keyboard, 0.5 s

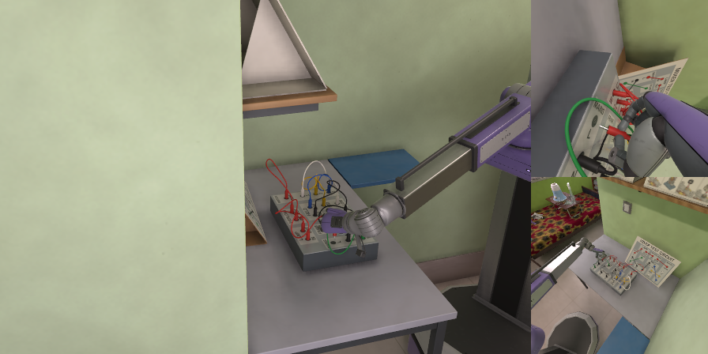R 213 1021 1582, 19 60 78, -97 1 24, 0, tips 17 37 104, 20 56 103, 7 32 70, -8 29 64, -17 31 56. Base. Camera 1928, 0 47 88, 100 0 0

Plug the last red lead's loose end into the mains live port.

> a6 f10 w1
